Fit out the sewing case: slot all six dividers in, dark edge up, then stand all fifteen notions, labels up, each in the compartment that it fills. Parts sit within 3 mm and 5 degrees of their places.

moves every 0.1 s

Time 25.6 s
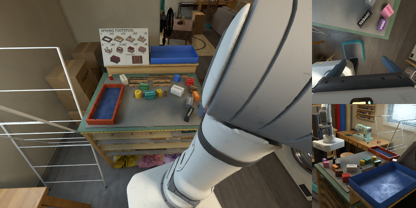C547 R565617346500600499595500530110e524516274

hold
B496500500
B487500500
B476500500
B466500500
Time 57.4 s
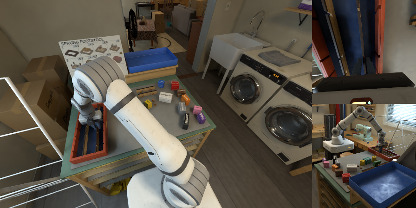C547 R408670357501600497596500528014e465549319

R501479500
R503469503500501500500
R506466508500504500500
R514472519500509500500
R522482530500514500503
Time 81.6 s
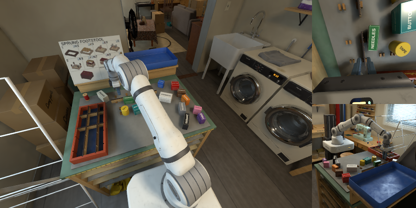C547 R432657424500600500531500405017e479566350

hold
R500500500
hold
hold
R500510500
R500522500
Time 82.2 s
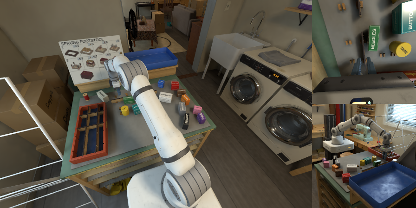C547 R432659424500600500531500405017e479567350

R500530500
R501529499
R501524499
R500516500
R500508500
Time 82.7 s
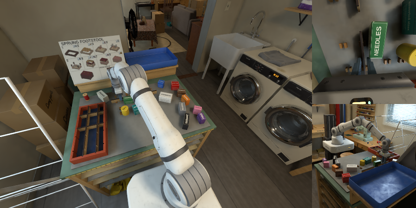C547 R432672424500600500531500405017e477573353

hold
hold
R500499500500499500483
hold
R500500500500500500500
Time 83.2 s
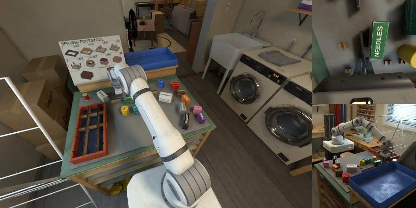C547 R432673424500600500532500405005e477573353

hold
hold
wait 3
R500492500
R500484500
R500479499
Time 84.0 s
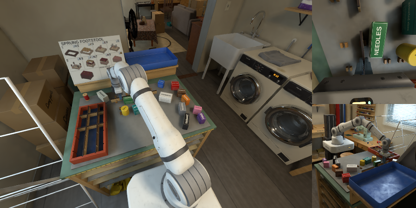C547 R432670424500600500531500405004e477572352

R500479498500499500500
R499476496500496500500
R497474492500491500500
R495475485500484500500
R493479479500477500500
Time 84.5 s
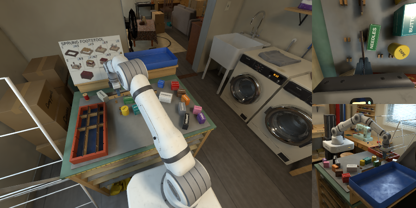C547 R431657420500600500544500410004e479564348

R491484475500472500500
R490489472500469500500
R488494469500465499500
R488497467500463499500
R487498466499462500500
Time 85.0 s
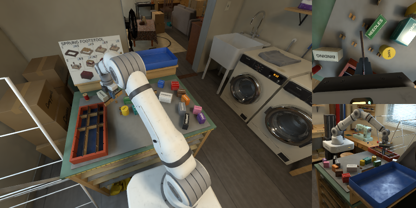C547 R426652407500600501583500444004e477554338

R488499465499461500500
R488500465500460500500
R488500465500460500500
R487499465500460500500
R487500465500460500500
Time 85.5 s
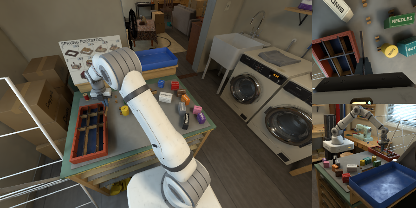C547 R418652387500600500598500521004e475547329

R487499465500460500500
R488500465500461499500
R487499465500461500500
R487500465500460500500
R488500465500460500500
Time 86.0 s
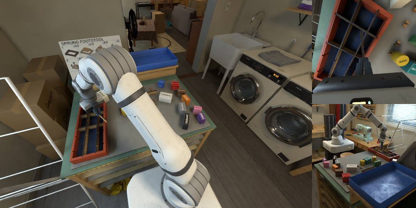C547 R412652368500600500559500581004e473542319

R488500465500461500500
R488501466500462500500
R488502468500463500500
R489505470500465500500
R490508473500469500500
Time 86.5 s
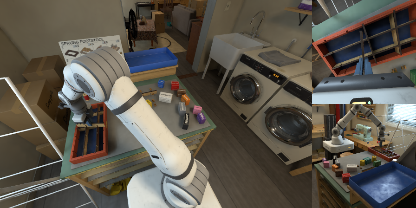C547 R405653351500600500493500600004e470540311

R494510481500479500500
R497510490500489500500
R499507496
R499503499500499500500
hold
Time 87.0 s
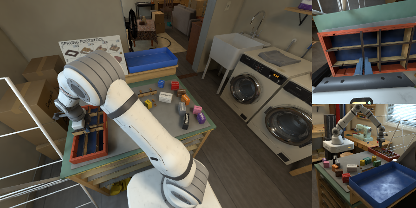C547 R403657345500600500473500596004e468541309

hold
hold
R499504499499500501500
R499507499499500502500
R499508499
R500505500500500501500
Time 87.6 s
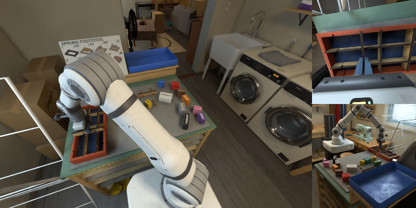C547 R403660345498600499473500596004e467542310

R499503501
R499502502
R500502500
R502501499
R502501500
